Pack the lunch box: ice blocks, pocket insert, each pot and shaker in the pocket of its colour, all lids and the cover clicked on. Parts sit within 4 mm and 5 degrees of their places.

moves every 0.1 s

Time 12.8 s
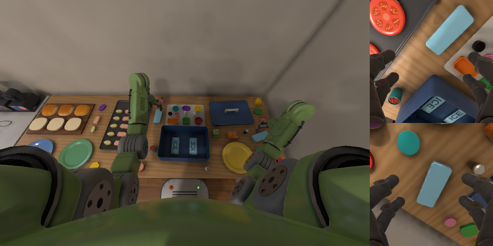C560 R625675326500600500434500575084t518448647i518549646m482549646r482451646e573627270 L446668364500600500581500559099t518558647i518443647m482443647r482557647e448622288 E500560

R510503511500513500500t500503500i500496500m500496500r500504500
R510502511501513500500t500506500i500495500m500495500r500505500
R509502510501512499500t500503500i500496500m500496500r500504500
R510502510500512499500t500505500i500495500m500495500r500505500
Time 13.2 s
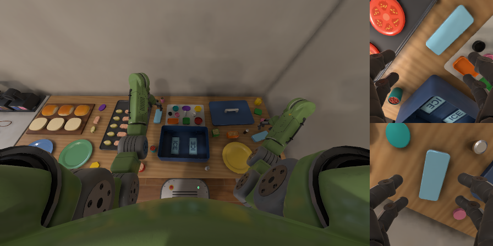C560 R629676331500600500448500586074t518454647i518544646m482544646r482456646e577626274 L446668364500600500581500559099t518558647i518443647m482443647r482557647e448622288 E500560

R510502510500512500500t500503500i500496500m500496500r500504500
R509502510501512500500t500504500i500495500m500495500r500505500
R509502509501511500500t500505500i500496500m500496500r500504500
R507502508500510500500t500505500
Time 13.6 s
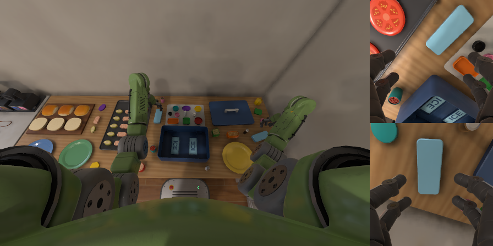C560 R633678335499600500463500593063t518459647i518539646m482539646r482462646e581625278 L446668364500600500581500559099t518558647i518443647m482443647r482557647e448622288 E500560

R504500504500506499500t500502500i500497500m500497500r500503500
Rt500508499i500487498m500487498r500513498
R499499499t500502500i500497500m500497500r500503500
Ri500503500m500503500r500497500
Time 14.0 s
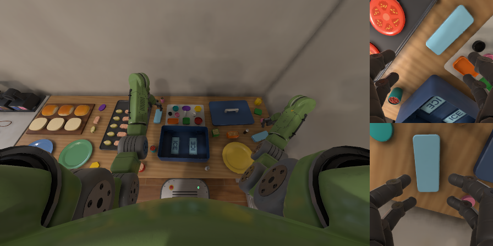C560 R634678336500600500466500594051t518464646i518532646m482532646r482468646e582624279 L446668364500600500581500559099t518558647i518443647m482443647r482557647e448622288 E500560

Ri500507501m500507501r500493501
hold
R499503498t500499500
R497509497
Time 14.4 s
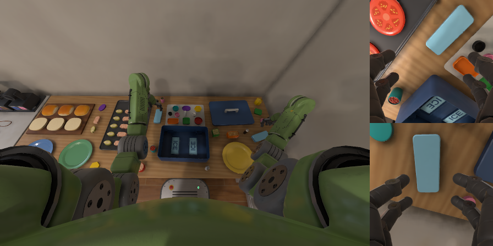C560 R634679336500600500466500594058t518463646i518537647m482537647r482463647e582624279 L446668364500600500581500559099t518558647i518443647m482443647r482557647e448622288 E500560

R495518495
R493525493501501500500
R493530492
R494529493
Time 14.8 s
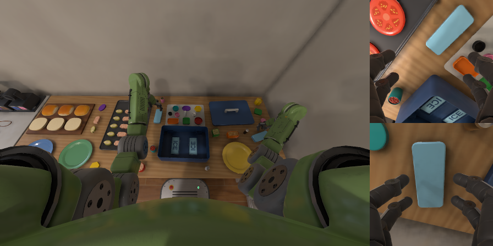C560 R632690334500600500467500594059t518463646i518537647m482537647r482463647e580628277 L446668364500600500581500559099t518558647i518443647m482443647r482557647e448622288 E500560

R496523496
R498516498
R499509499
hold
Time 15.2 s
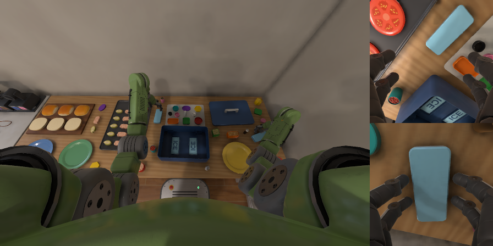C560 R631696333500600500467500594059t518463646i518537647m482537647r482463647e579630276 L446668364500600500581500559099t518558647i518443647m482443647r482557647e448622288 E500560

hold
hold
Rt500505500i500494500m500494500r500506500
Rt500511500i500489500m500489500r500511500
Rt500503500i500495500m500495500r500505500
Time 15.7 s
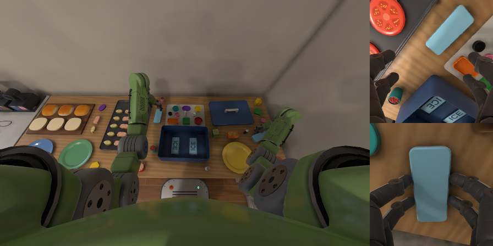C560 R631696333500600501467500594047t518469647i518532647m482532647r482468647e579631276 L446668364500600500581500559099t518558647i518443647m482443647r482557647e448622288 E500560

Rt500510498i500485497m500485497r500515497
Rt500518494i500473491m500473491r500526491
Rt500524493i500467488m500467488r500533488
Rt500522493
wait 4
R499497498
hold
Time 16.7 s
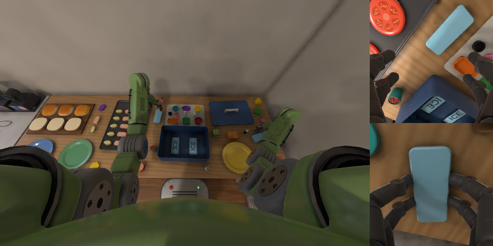C560 R631696333500600501467500594043t518470646i518530646m482530646r482470646e578631276 L446668364500600500581500559099t518558647i518443647m482443647r482557647e448622288 E500560

hold
hold
R497489499
R495477499500499500500
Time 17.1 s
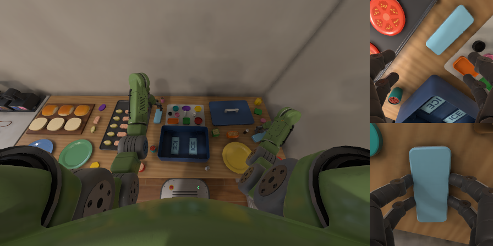C560 R631695333500600500467500594043t518470646i518530646m482530646r482470646e578631275 L446668364500600500581500559099t518558647i518443647m482443647r482557647e448622288 E500560

R486465500500494500500
R474459499500488500500
R459465499500485500500
R449476498500483500500
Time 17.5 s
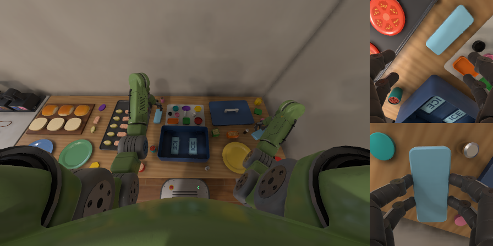C560 R621681333501600501455499589043t518470646i518530646m482530646r482470646e572630273 L446668364500600500581500559099t518558647i518443647m482443647r482557647e448622288 E500560

R443487498499483501500
R441490497499484501500
R441492496499484501500
R441492496500484500500
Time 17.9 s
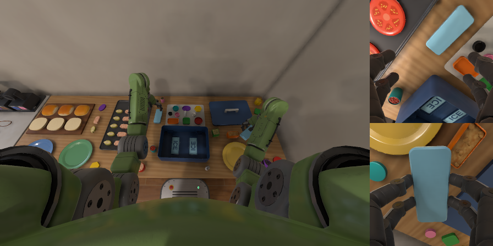C560 R598676332500600501436500576043t518470646i518530646m482530646r482470646e561632266 L446668364500600500581500559099t518558647i518443647m482443647r482557647e448622288 E500560

R441493495500484500500
R441493494500484501500e481497482 Le500501501
R441492493500484501500
R441492492500485501500
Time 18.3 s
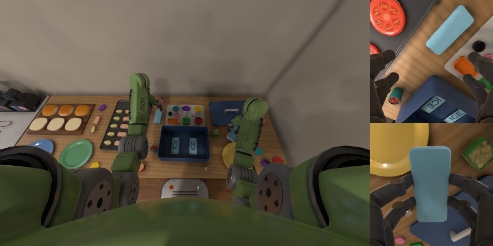C560 R575674330501600501420500560043t518470646i518530646m482530646r482470646e553632258 L446668364500600500581500559099t518558647i518443647m482443647r482557647e449623289 E500560

R442493491500484501500
R444493490499483501500
R447495490499484501500
R450496489500485501500
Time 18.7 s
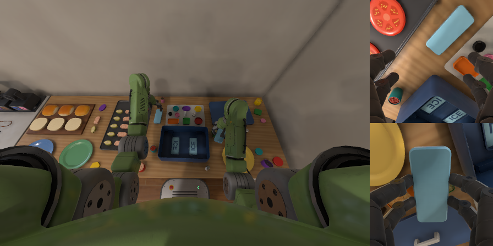C560 R552671327501600501409500541043t518470646i518530646m482530646r482470646e549632253 L446668364500600500581500559099t518558647i518443647m482443647r482557647e449623289 E500560

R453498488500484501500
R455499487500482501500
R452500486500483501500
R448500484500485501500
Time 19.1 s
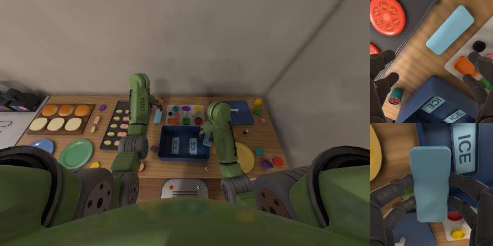C560 R533671323500600501402500519043t518470646i518530646m482530646r482470646e547632250 L446668364500600500581500559099t518558647i518443647m482443647r482557647e449623289 E500560

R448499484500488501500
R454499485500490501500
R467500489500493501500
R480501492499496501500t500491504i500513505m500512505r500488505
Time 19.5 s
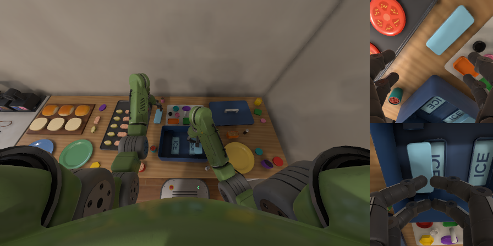C560 R515671317500600501400500504000t518489640i518503637m482506638r482494638e546632250 L446668364500600500581500559099t518558647i518443647m482443647r482557647e449623289 E500560

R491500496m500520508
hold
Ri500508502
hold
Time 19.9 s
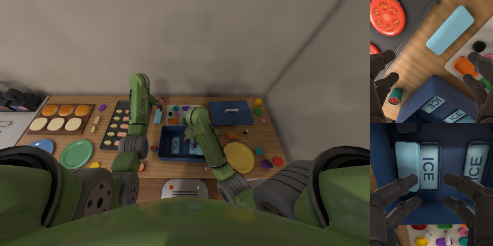C560 R512671316499600500400499503034t518474646i518525646m482525646r482476646e545632250 L446668364500600500581500559099t518558647i518443647m482443647r482557647e449623289 E500560

R501500499500502500500t500497500i500503500m500504500r500496500
R502500499500507500500i500503500m500503500
R503500499500511500500t500497500i500504500m500504500r500496500e501497498
R504500498500514500500t500497500i500504500m500503500r500496500
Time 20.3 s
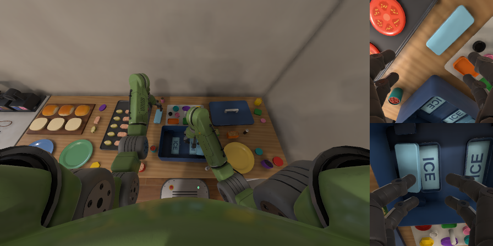C560 R513671316499600500401499512040t518472647i518528646m482528646r482472646e546633250 L446669364500600500581500559099t518558647i518443647m482443647r482557647e449623289 E500560

R505501498500514500500t500496500i500504500m500504500r500496500
R505501498500514500500t500496500i500504500m500504500r500495500
R505500499500514500500t500497500i500503500m500504500
R504500499500515500500t500496500i500505500m500505500r500495500
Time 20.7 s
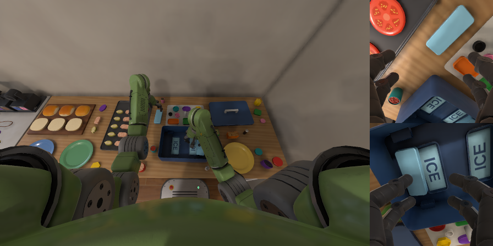C560 R515672316500600500405499531049t518467647i518532646m482533646r482467646e546634249 L446669364500600500581500559099t518558647i518443647m482443647r482557647e449624289 E500560

R504501499500515500500
R504500499500514500500t500495500i500505500m500505500r500495500
R505500499500514500500
R505501498500514500500t500495500i500505500m500505500r500495500
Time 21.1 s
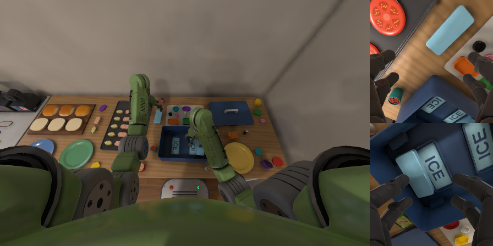C560 R516673316499600500414499550059t518462647i518537646m482538646r482462646e546635249 L446669364500600500581500559099t518558647i518443647m482443647r482557647e449623289 E500560

R504501498500514500500t500497500
R504500499500514500500t500495500i500506500m500505500r500495500
R504500499500514500500t500497500i500504500
R505500499500514500500t500495500i500506500m500506500r500494500
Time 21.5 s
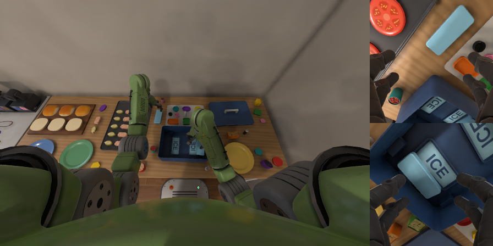C560 R518673316499600500426499567070t518457647i518543647m482543646r482457646e547636248 L446669364500600500581500559099t518558647i518443647m482443647r482557647e449623289 E500560

R505501498500514500500t500497500i500503500m500503500r500497500
R504501498500514500500t500494500i500505500m500506500r500494500
R504500499500514500500t500497500i500503500m500503500r500497500
R504500499500514500500t500494500i500506500m500506500r500494500
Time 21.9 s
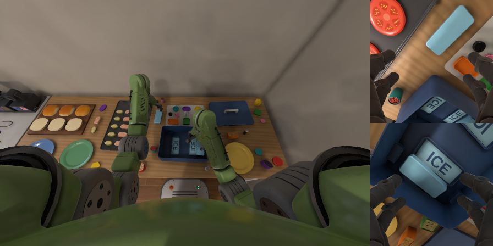C560 R520674315499600500440500580080t518452647i518548647m482548647r482452646e547637248 L446669364500600500581500559099t518558647i518443647m482443647r482557647e449623289 E500560

R505501499500514500500t500497500i500503500m500503500r500497500
R505501498500514499500t500495500i500506500m500506500r500494500
R504501498500515499500t500498500i500502500m500502500r500498500
R504500498500514500500t500495500i500506500m500506500r500494500
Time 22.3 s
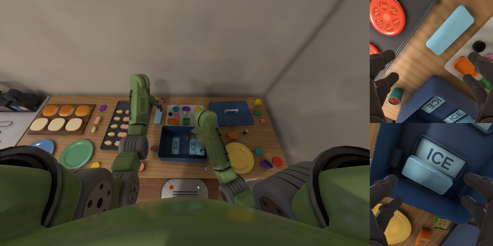C560 R522674315500600500458500591090t518447647i518553647m482553647r482447647e547638247 L446669364500600500581500559099t518558647i518443647m482443647r482557647e449623289 E500560

R504500499500514500500t500498500i500502500m500502500r500498500
R504500499500514500500t500494500i500507500m500506500r500494500
R504500499500514500500t500498500i500502500m500502500r500498500
R505501498500514500500t500494500i500507500m500507500r500493500
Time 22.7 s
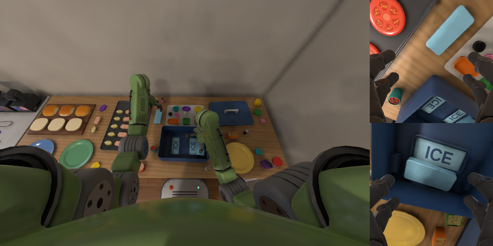C560 R523674315500600500477500597100t518442647i518558647m482558647r482442647e548639247 L446669364500600500581500559099t518558647i518443647m482443647r482557647e449623289 E500560

R505501499500514500500t500498500i500502500m500502500r500498500
R504501499500514500500t500493500i500507500m500507500r500493500
R504501499500514500500t500498500i500502500m500502500r500498500
R503501499501514500500t500494500i500506500m500507500r500493500
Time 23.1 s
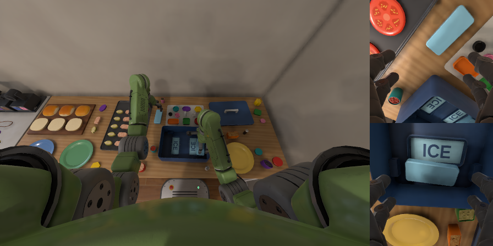C560 R525675315500600500497500600112t518436647i518564647m482564647r482436647e548640247 L446669364500600500581500559099t518558647i518443647m482443647r482557647e449623289 E500560

R503504498500513500500t500498500i500502500m500502500r500498500
R503509498500509500500t500495500i500505500m500505500r500495500
R503513499500506500500t500498500i500502500m500502500r500498500
R502514499t500497500i500503500m500503500r500497500
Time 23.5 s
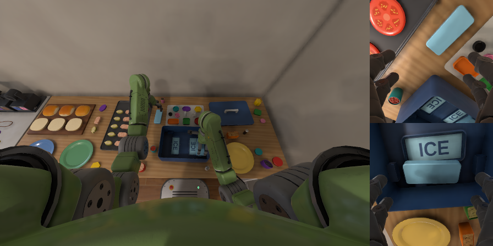C560 R526678315500600500512500599122t518431647i518569647m482569647r482431647e548643246 L446669364500600500581500559099t518558647i518443647m482443647r482557647e449623289 E500560

R501513499
R500508499
hold
hold
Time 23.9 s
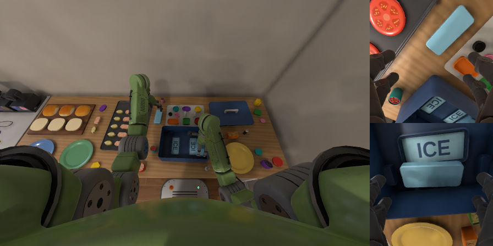C560 R526682315500600500512500599125t518429647i518570647m482570647r482430647e548644245 L446669364500600500581500559099t518558647i518443647m482443647r482557647e449623289 E500560

hold
hold
hold
R501501499
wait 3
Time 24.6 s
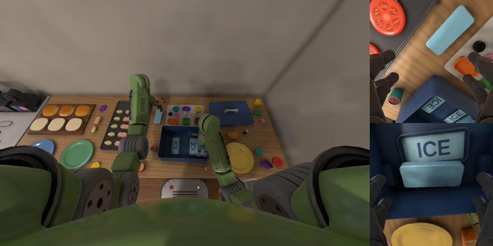C560 R526682315500600500512500599125t518429647i518570647m482570647r482430647e548644245 L446669364500600500581500559099t518558647i518443647m482443647r482557647e449623289 E500560

R500507500500500501500
R500515501500500502500
R500521501500500502500
R500522502501500502500
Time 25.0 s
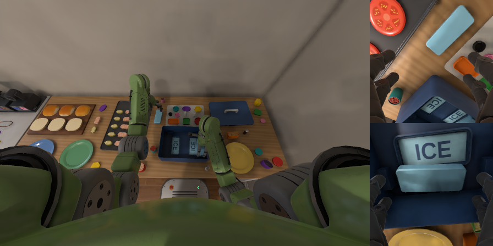C560 R526688315498600500512501599125t518429647i518570647m482570647r482430647e549646244 L446669364500600500581500559099t518558647i518443647m482443647r482557647e449623289 E500560

R500518501501500502500
R500512500
R500506499
R501503499
